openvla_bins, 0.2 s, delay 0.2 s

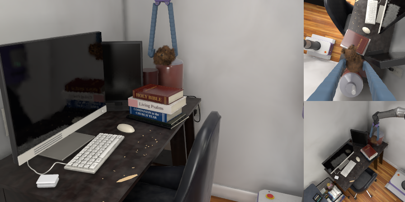R 59 -255 1493, 1 95 31, -97 -7 25, 95. Camera 1270, -1 -95 -32

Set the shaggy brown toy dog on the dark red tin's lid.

108 123 145 129 99 118 108
